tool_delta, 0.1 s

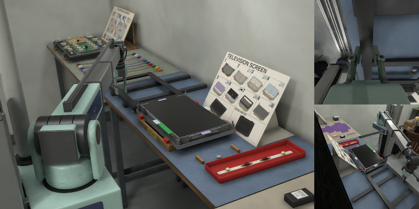R -236 777 1978, -1 100 0, 90 1 43, 32. Base. Camera 1632, -3 40 92, 100 6 0

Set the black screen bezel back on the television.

R500500478500500500468 B500500500
